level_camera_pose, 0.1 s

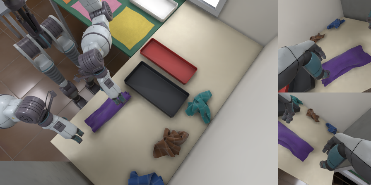R -313 941 143, -2 100 1, 81 2 -59, 38, tips 21 29 153, 30 87 155, 6 88 155. L -135 952 322, -1 100 0, -75 -1 67, 53, tips 21 -21 153, 29 -94 155, 6 -95 155. Base. Camera 1047, 0 94 34, 100 0 0
R422735286498600501581502441038t500500500i500500500m500500500 L466738330499600500425499567053t500500500i500500500m500500500 B500500500

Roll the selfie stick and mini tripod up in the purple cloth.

R420734282499600501582502443039i500501500 L467738327499600499427500568058t500503500i500496500m500497500
